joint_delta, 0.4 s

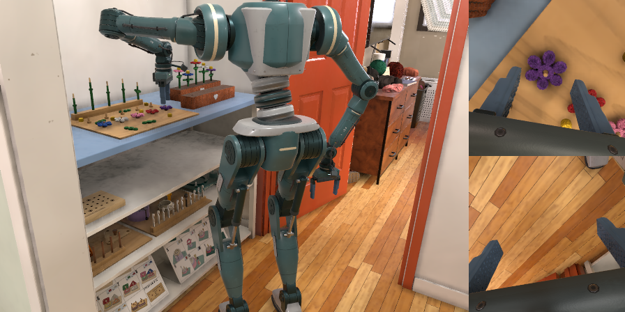R joints 1 49 -81 74 -164 27 -111, 106 -340 502, 0 0 -100, -1 100 0, 110. L joints 103 65 -121 114 -93 69 -67, 400 303 916, 1 -1 -100, -90 43 -1, 59. Torso joints 431. Base. Camera -1232 600 1283, 87 -33 -36, -35 -94 1

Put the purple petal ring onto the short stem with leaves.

L482489496491486485512500 B500500500
